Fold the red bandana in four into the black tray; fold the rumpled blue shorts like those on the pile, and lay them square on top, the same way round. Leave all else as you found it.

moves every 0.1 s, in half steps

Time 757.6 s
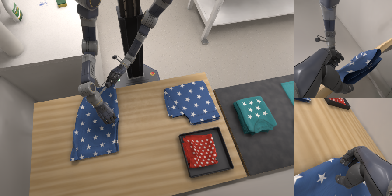C567 R450751332500600500568500427036t516521624i521572625m504572625r487573622l472574610e419708425 L443763394460550423523587545075t515498624i521408625m504408625r488408622l472406607e508703478

L503512504498498499500
L501514503
L498512499500500500500
L498510495
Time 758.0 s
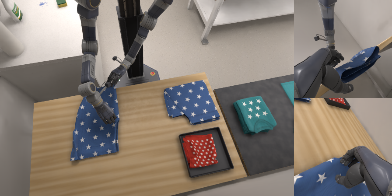C567 R450751332500600500568500427036t516521624i521572625m504572625r487573622l472574610e419708425 L443766394461550423523587544075t515498624i521408625m504408625r488408622l472406607e507703474

L498506492
L498502492
L498500495
L500498496
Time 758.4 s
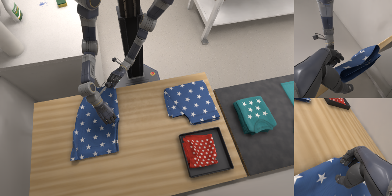C567 R450751332500600500568500427036t516521624i521572625m504572625r487573622l472574610e420708425 L443766392461550423523587545075t515498624i521408625m504408625r488408622l472406607e505703471

hold
hold
hold
L501500498t500494500i500505500m500505500r500504500l500504502
L500500496
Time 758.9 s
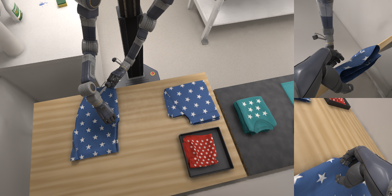C567 R450751333500600500568500427036t516521624i521572625m504572625r487573622l472574610e419708425 L442766391461550423523587545072t515497624i521410625m504409625r488409622l472407608e505703470

L498498495t500495500i500505500m500505500r500504500
L499498497t500495500i500505500m500505500r500504500l500506500
Lt500495500i500505500m500505500r500504500
L502498501t500495500i500505500m500505500r500504500l500505500
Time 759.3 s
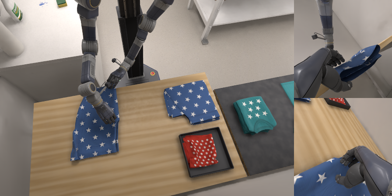C567 R450751332500600500568500427036t516521624i521572625m504572625r487573622l472574610e420708425 L442766390461550423523587545060t515491624i521416625m504415625r488414622l473414609e505703469

L503496504t500496500i500505500m500505500r500505500l500506500
L503496504t500496500i500505500m500505500r500505500l500506500
L503496504t500496500i500505500m500505500r500505500l500505500
L502496505t500496500i500505500m500505500r500505500l500506500
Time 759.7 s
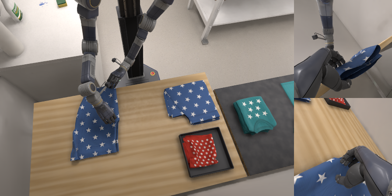C567 R450751332500600500568500427036t516521624i521572625m504572625r487573622l472574610e420708425 L442766391461550423523587545047t515485624i521423625m504423625r488421622l472422609e505703470

L502496505t500496500i500505500m500505500r500506499l500506500
L503494504t500496500i500505500m500505500r500506499l500505500
L503496504t500496500i500505500m500505500r500505500l500505500
L503496504t500496500i500505500m500505500r500504500l500505500
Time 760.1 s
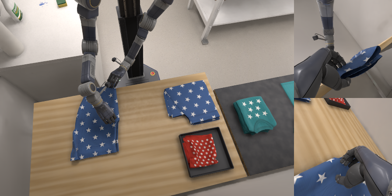C567 R450751332500600500568500427036t516521624i521572625m504572625r487573622l472574610e420708425 L442765391461550423523587545036t515480624i521429625m504429625r488428621l472429609e505703472

L502496505t500496500i500505500m500505500r500505500l500505500
L502494505t500495500i500505500m500505500r500505500l500505500
Lt500495500i500505500m500505500r500505500l500505500
L503496504t500495500i500505500m500505500r500505500l500505500
